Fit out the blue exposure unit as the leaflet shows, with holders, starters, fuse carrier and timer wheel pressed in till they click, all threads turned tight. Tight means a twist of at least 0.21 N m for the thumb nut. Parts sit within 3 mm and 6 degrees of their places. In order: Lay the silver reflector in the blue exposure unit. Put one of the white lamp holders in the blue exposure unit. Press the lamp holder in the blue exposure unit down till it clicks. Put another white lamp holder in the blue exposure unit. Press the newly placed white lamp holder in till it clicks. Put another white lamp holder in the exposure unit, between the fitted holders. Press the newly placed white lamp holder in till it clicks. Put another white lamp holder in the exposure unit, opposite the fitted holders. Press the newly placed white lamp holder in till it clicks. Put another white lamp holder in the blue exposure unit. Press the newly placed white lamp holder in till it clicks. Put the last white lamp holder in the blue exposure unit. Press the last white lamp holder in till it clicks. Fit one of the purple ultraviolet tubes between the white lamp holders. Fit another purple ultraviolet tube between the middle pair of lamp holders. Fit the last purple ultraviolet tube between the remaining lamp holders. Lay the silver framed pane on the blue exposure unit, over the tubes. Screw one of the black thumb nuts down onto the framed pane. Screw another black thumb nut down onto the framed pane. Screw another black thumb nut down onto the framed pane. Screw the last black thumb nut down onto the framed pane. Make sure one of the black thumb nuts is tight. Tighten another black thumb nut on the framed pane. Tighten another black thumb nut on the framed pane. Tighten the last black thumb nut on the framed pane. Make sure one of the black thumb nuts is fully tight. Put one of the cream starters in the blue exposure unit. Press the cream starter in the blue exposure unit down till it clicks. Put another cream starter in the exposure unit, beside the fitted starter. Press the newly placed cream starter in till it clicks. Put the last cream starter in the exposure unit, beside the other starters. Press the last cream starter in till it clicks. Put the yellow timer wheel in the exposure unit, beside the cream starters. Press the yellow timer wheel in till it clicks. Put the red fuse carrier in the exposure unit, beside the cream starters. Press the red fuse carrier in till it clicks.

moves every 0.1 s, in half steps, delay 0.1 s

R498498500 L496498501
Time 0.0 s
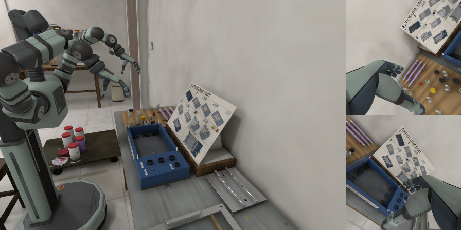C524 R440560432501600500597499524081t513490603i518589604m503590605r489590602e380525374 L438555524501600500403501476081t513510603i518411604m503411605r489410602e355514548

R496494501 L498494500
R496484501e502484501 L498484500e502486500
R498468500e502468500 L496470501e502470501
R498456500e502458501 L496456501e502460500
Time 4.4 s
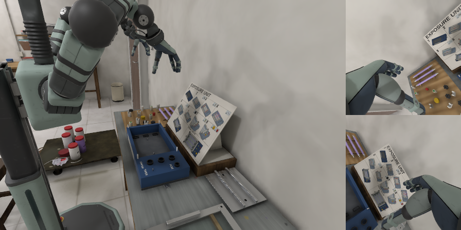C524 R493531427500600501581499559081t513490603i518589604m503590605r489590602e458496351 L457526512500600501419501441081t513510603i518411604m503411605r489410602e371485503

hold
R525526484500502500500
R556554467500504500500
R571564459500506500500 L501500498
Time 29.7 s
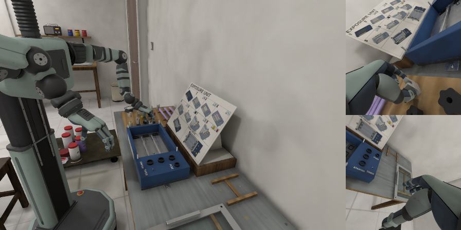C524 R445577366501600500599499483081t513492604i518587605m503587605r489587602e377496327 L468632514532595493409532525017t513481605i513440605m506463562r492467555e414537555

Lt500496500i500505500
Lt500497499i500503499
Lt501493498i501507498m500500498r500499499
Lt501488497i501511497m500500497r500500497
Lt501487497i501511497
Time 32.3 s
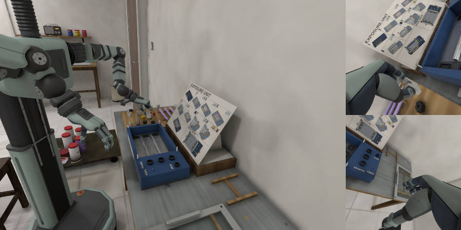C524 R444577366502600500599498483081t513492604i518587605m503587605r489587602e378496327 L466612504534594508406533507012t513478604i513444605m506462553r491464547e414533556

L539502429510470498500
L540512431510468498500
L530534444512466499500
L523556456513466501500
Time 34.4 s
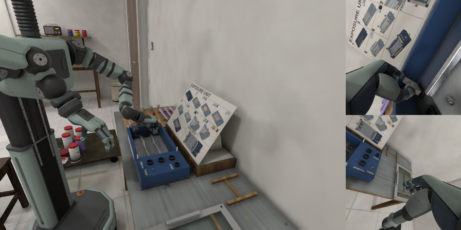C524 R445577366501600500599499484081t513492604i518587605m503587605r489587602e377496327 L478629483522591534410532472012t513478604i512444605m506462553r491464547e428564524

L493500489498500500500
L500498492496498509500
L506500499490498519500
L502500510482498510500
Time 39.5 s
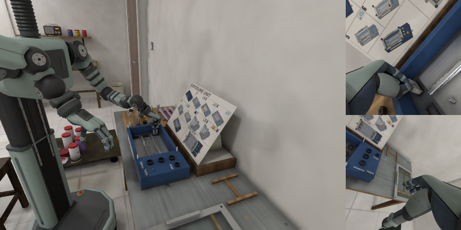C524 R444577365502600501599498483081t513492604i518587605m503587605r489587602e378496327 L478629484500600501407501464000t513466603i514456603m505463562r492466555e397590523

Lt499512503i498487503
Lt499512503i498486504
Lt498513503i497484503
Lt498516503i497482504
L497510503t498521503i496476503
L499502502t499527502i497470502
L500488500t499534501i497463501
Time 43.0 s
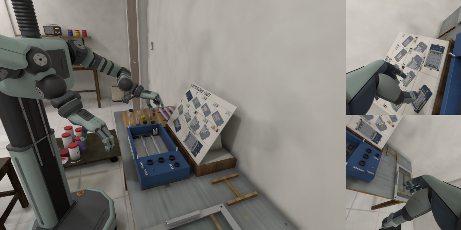C524 R445577366501600500599499483081t513492604i518587605m503587605r489587602e378496327 L485588461547588508414544525024t513486605i513435606m505463563r492466556e423560537

L498502482518536488500e522438513
L495512495519536494500e514438515
L494520510520532499500e508434519
L492526527521528503500e504434518
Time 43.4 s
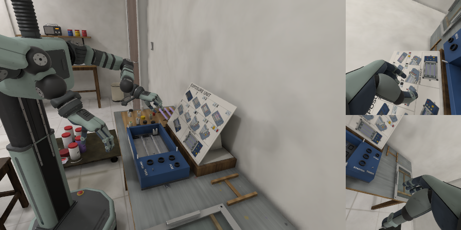C524 R445577366501600500599499483081t513492604i518587605m503587605r489587602e377496327 L486588457557582506429545553024t513486605i513435606m505463563r492466556e428546540

L491530541522524507500e500430518
L490534556521520512500e493432522
L488534571521516518500e485442522
L484534580520510522500e482444521
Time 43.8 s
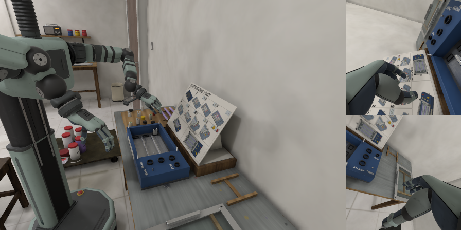C524 R445577366501600500599499483081t513492604i518587605m503587605r489587602e377496327 L484594465554584509439532572024t513486605i513435606m505463563r492466556e427531544

L480532589518506525500e480444519
L474528592516502525500e476452520
L468526594515496527500e472460521
L463524591511492528500e472462519
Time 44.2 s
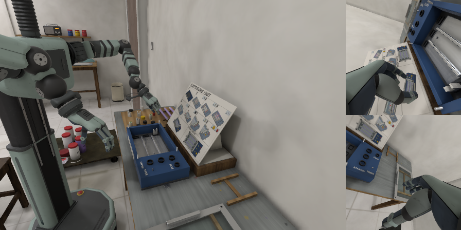C524 R445577366501600500599499483081t513492604i518587605m503587605r489587602e377496327 L480602484539590518439511579024t513486605i513435606m505463563r492466556e422520550

L461520587507490529500e471464517
L455516582505488530500e473470515
L452516577505486530500e473478515
L452514567502486528500e476480512
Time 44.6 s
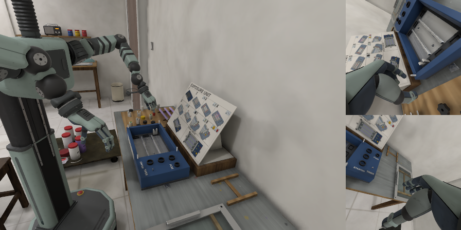C524 R445577366501600500599499484081t513492604i518587605m503587605r489587602e377496327 L470607504517595525434493574024t513486605i513435606m505463563r492466556e414513555

L451510556500486527500e476486512
L452506548499486523500e476490512
L454506539499488521500e481492508
L458506532498488519500e487492505
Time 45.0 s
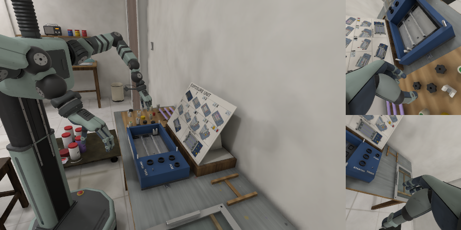C524 R445577366501600500599499484081t513492604i518587605m503587605r489587602e377496327 L459610517495597525429479567024t513486605i513435606m505463563r492466556e408510558

L463504527498490517500
L470502519499492515500
L475502514498494511500
L482500510500494508500
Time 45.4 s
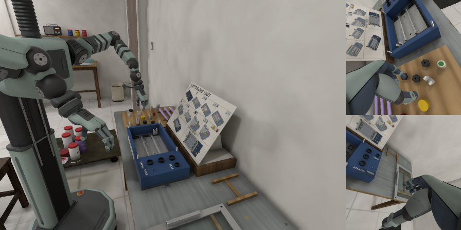C524 R445577366501600500599499483081t513492604i518587605m503587605r489587602e378496327 L451611523481596522427471562024t513486605i513435606m505463563r492466556e404509560

L489500505
L494498501500500502500
L496498501
hold
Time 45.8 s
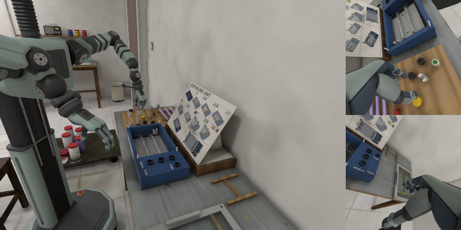C524 R445577366501600500599499483081t513492604i518587605m503587605r489587602e378496327 L448611524476595522427468560024t513486605i513435606m505463563r492466556e403509561

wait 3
L498498499
hold
L496498499
hold
hold
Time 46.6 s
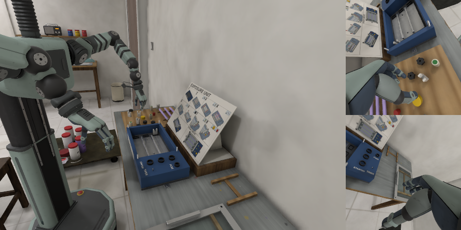C524 R445577366501600500599499484081t513492604i518587605m503587605r489587602e378496327 L448611524476595522427468561024t513486605i513435606m505463563r492466556e403509561

L498530499
L500560498498500499500
L500566500
L500552500
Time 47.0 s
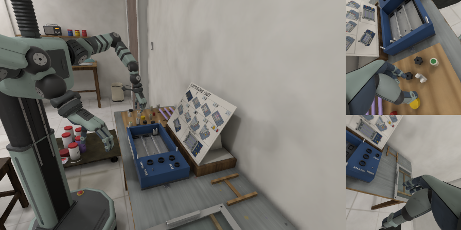C524 R445577366502600500599499483081t513492604i518587605m503587605r489587602e378496327 L448618524476595521427468561024t513486605i513435606m505463563r492466556e406512560

L498528499
L498508499
hold
hold
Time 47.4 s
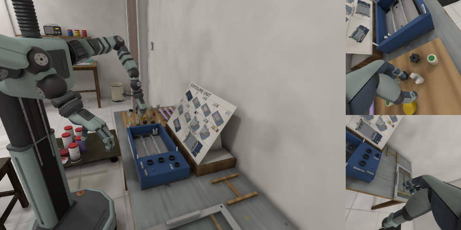C524 R445577366501600500599499484081t513492604i518587605m503587605r489587602e378496327 L448626524476595521427469561024t513486605i513435606m505463563r492466556e410516558

L491508488500494500500
L486520476500490500500
L490528482500492500500
L496528491
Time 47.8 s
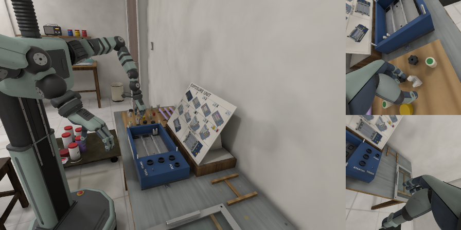C524 R445577366502600500599499483081t513492604i518587605m503587605r489587602e378496327 L447628521476595520425469558024t513486605i513435606m505463563r492466556e412517557

L495516497
hold
L498498500
hold
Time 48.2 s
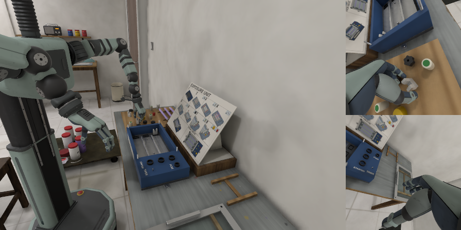C524 R445577366501600500599499484081t513492604i518587605m503587605r489587602e378496327 L446632520475595520424469557024t513486605i513435606m505463563r492466556e415519555

Lt500498500i500502500
L498500500t500495500i500505500
L498502500i500505500
Lt500495500i500505500
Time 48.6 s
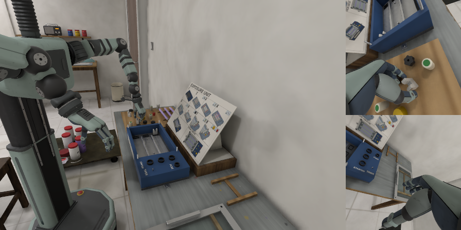C524 R445577366501600500599499483081t513492604i518587605m503587605r489587602e377496327 L446632520476595520424469557020t513483605i513438606m505463563r492466556e415519555

Lt500495500i500506500
Lt500495500i500506500
Lt500499499i500502499
Lt500494498i501506498m500500499r500500499
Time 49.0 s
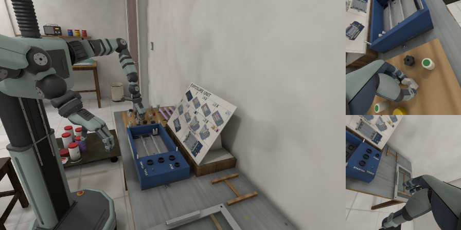C524 R445577366501600500599499484081t513492604i518587605m503587605r489587602e378496327 L447632520476595520424469557014t513480605i513442606m505463563r492466556e415519555

Lt500489497i501510497m500500497r500500497
Lt501486497i502513497
Lm500500497
L498492500m500500497r500500498
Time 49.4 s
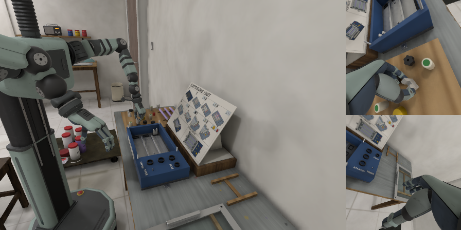C524 R445577366501600500599499484081t513492604i518587605m503587605r489587602e378496327 L447632520476595520424469557012t513478604i513443605m505463560r492466553e415519555

L498482500r500500498
L498466500i501513496m500500497r500500498
L498456500r500500498
L498468499
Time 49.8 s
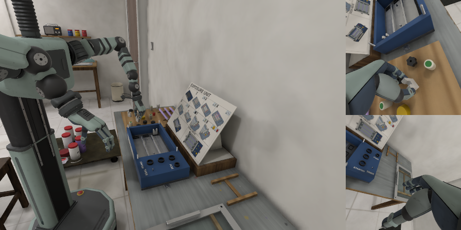C524 R445577366501600500599499484081t513492604i518587605m503587605r489587602e378496327 L447627520476595519424469557012t513478604i513443605m505463557r492466551e413517556

Lm500500498r500499498
hold
hold
Lm500499498r500499498
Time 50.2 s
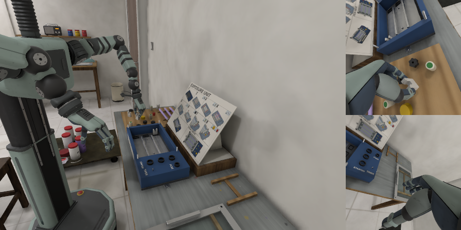C524 R445577366501600500599499483081t513492604i518587605m503587605r489587602e378496327 L447625520476595519424469557012t513478604i513443605m505463555r492465549e411515557

hold
L499492486501492498500t502483495i502518494
L503480458505478497500t502481494i502519493e528490479
L506472439507468496500t502480494i503520493e550482460
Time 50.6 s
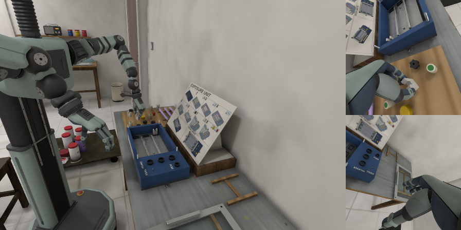C524 R445577366501600500599499484081t513492604i518587605m503587605r489587602e378496327 L447624518476595519421469553012t513478604i512444605m505462553r491464547e411515557

L508468430509464496500e563474444
L510468428509464496500
L508470430507464496500
L505472433508464498500
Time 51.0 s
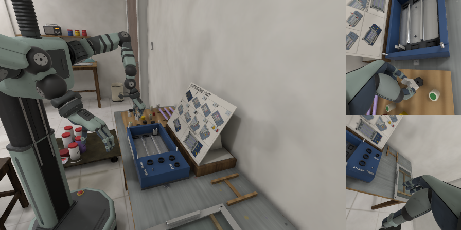C524 R445577366501600500599499483081t513492604i518587605m503587605r489587602e378496327 L449617502474595518409469528012t513478604i513444605m505462553r491464547e424510545

L499476434509464502500
L499480434511464504500
L503482434511462502500
L507492433508462500500
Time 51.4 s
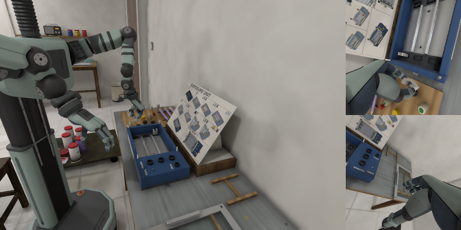C524 R445577366501600500599499483081t513492604i518587605m503587605r489587602e378496327 L450612487468593517405468501012t513478604i513444605m505462553r491464547e438503521

L507508433508464500500
L506528445510464500500
L502550465509464502500e518558428
L500564484507468503500e514568456
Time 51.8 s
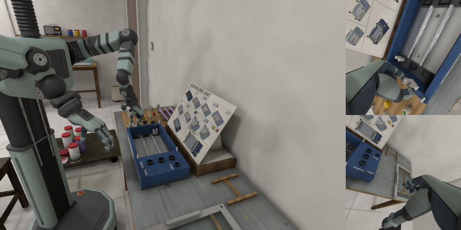C524 R445577365502600500599499483081t513492604i518587605m503587605r489587602e377496327 L452616474463592514409468473012t513478604i513444605m505462553r491464547e443506497

L501568496504476501500
L500550502502486500500
hold
L497502503
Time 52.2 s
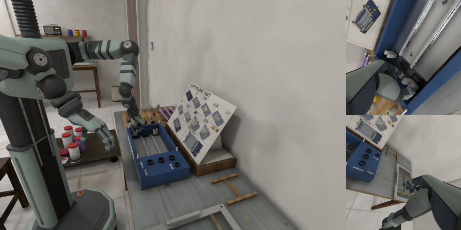C524 R445577366501600500599499484081t513492604i518587605m503587605r489587602e377496327 L452628472460591510415468458012t513478604i513444605m505462553r491464547e446519490

hold
L499500502
L502500500501502498500
L507502496501504494500
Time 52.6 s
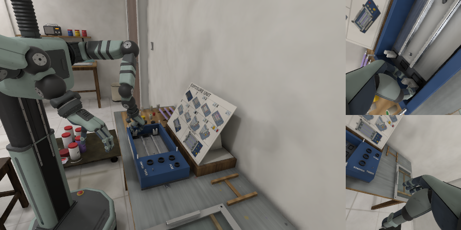C524 R445577366502600501599499483081t513492604i518587605m503587605r489587602e377496327 L452628472461591510415468458012t513478604i513444605m505462553r491464547e446519490

L507504496501504494500
hold
L500504502
L499506502
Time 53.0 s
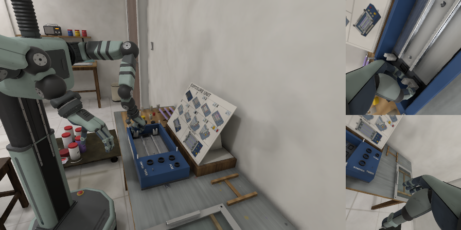C524 R445577366501600501599499483081t513492604i518587605m503587605r489587602e377496327 L453629471464592512413471459012t513478604i513444605m505462553r491464547e445520488

L502504501
L508502498
L503500495501502494500
L495500497507502484500
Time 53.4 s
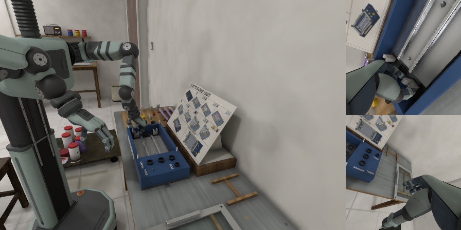C524 R445577366501600501599499484081t513492604i518587605m503587605r489587602e377496327 L454630471464593512413472460012t513478604i513444605m505462553r491464547e445521487

L492500502499502480500
L491500506484502483500
L493500514473500488500
L493500516469500489500
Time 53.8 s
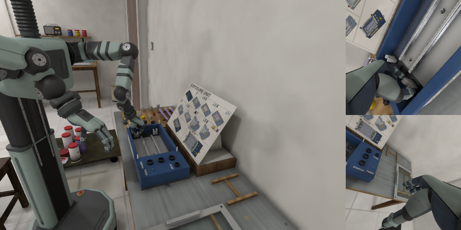C524 R445577365502600501599499483081t513492604i518587605m503587605r489587602e377496327 L453630471476597507409480462012t513478604i513444605m505462553r491464547e445521487

L493502512475500491500
L494504510
L495502505498500499500
hold
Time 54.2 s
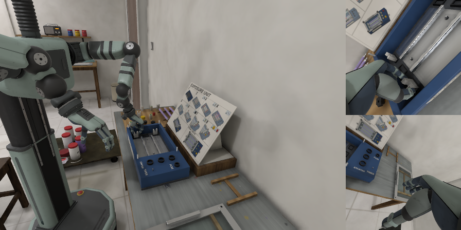C524 R445577366501600500599499484081t513492604i518587605m503587605r489587602e377496327 L453631473481598493409480465012t513478604i513444605m505462553r491464547e446521497

hold
hold
hold
Lt500490497i501510497
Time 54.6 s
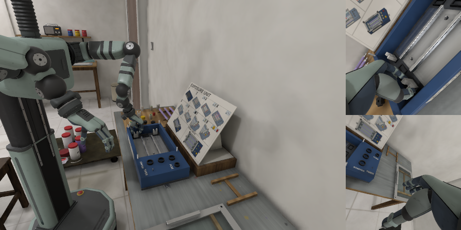C524 R445577366501600501599499483081t513492604i518587605m503587605r489587602e377496327 L452631473481598493409480465012t513478604i513444605m505462553r491464547e446521498

Lt499500500i500501500
Lt500501500i500499500
hold
Lt501500500i500499500
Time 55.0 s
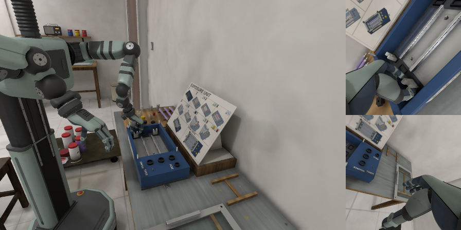C524 R445577366501600501599499483081t513492604i518587605m503587605r489587602e377496327 L452631473481598493409480465015t513480605i513442605m505462553r491464547e446521498

Lt500501500
Lt500503500i500497500
L498500500t500503500
hold
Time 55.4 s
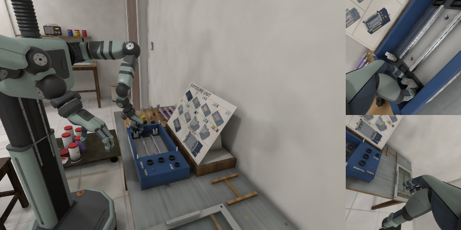C524 R445577366501600501599499484081t513492604i518587605m503587605r489587602e377496327 L452631473481598493409480465017t513481605i513440605m505462553r491464547e446521498

Li501500500
L496494501i500501500
L496486501t500503500
L497478503503500493500
L495474505506500482500m500500501r500500501
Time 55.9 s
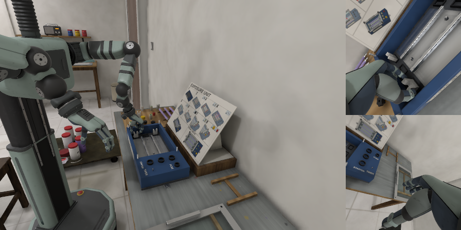C524 R445577366501600500599499484081t513492604i518587605m503587605r489587602e377496327 L452630473481598493409480465018t513482604i513440605m505462553r491464547e446520498

L495478503506502482500t501500500i500499500m500501504r500501504
L496490501504500491500t500499500m500502506r500502505
Lm500501506r500502506
Lm500500505
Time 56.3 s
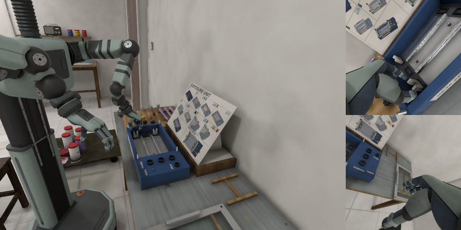C524 R445577365502600501599499483081t513492604i518587605m503587605r489587602e377496327 L452626473491600497407491465019t513483604i513439605m505463556r492465550e446518492

Lm500499504r500500503
Lr500500502
hold
hold
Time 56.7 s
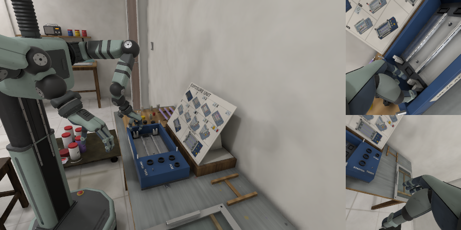C524 R445577366501600500599499484081t513492604i518587605m503587605r489587602e377496327 L452626473491600497407491464019t513483604i513439605m505463562r492466555e446519492

L499500502
L499500504
hold
hold
L496500501503502487500t500498500i500502500
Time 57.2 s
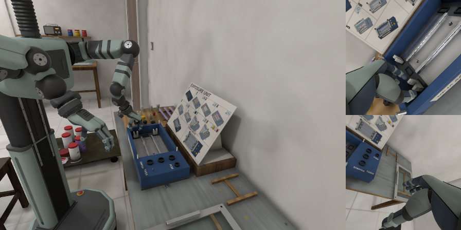C524 R445577366501600501599499484081t513492604i518587605m503587605r489587602e377496327 L452626474491600497407490464019t513483604i513439605m505463562r492466555e446519492

L494500501507502478500t500495500i500505500
L496500499505502485500t500492500i500509500e500526463
L498498499t500490500i500505500
Lt499496500i500506500
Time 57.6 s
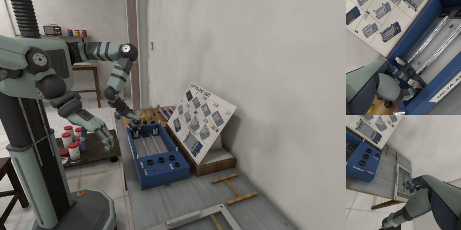C524 R445577365502600501599499483081t513492604i518587605m503587605r489587602e377496327 L452626473501600500406501466011t513477604i513445606m505463562r492466555e445523485

Lt499497500i500504500
L499500502t500497499i501506499
Lt502484495i503516494m500500498r500500498
L498502500t500498500i500501500m500501500r500500501
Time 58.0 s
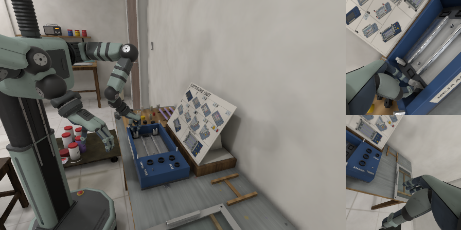C524 R445577366501600500599499484081t513492604i518587605m503587605r489587602e378496327 L452626473501600500406501466003t512472604i513451605m505463562r492466555e445523485

L498506500t501493498i501507498m500500499r500500499
L499510502t499505502i498493502m500500501r500500501
L499512502i499495501
L499516504t499506502
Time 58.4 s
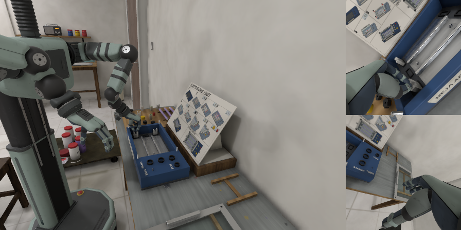C524 R444577365502600501599499483081t513492604i518587605m503587605r489587602e377496327 L452627473502600500406501466000t513467603i514454604m506463562r492466555e445524485

L499520504t499507502
L499522504t499508502i499495501
Lt499509503i499494502
Lt499510503
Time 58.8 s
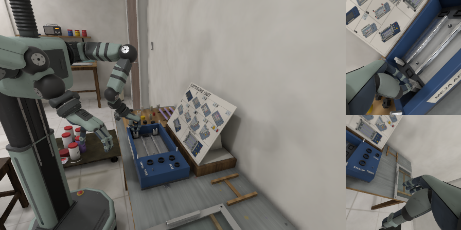C524 R444577365502600501599498483081t513492604i518587605m503587605r489587602e378496327 L452627473502600500406502466000t513466603i514453604m506463562r492466555e445524485

Lt499508502
Lt500499500i500502499m500500499r500500499
Lt500494498i501506498m500500497r500500497
L499520504t500495499i501505498m500500498
L497506503t500502500i500496501r500500499
